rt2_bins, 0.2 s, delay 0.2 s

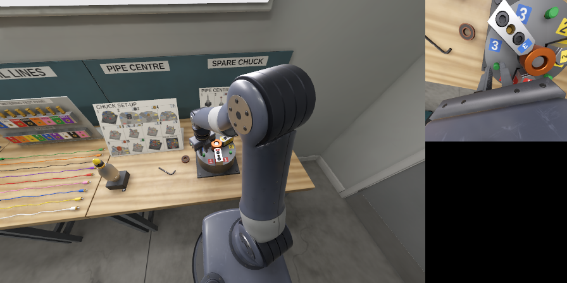R 430 157 131, 3 2 -100, 53 -85 0, 20. Base. Head -5 50. Camera 18 147 699, 64 -6 -77, -9 -100 0

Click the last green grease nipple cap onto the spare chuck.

0 128 128 128 128 128 128 255 128 128 128 128 128
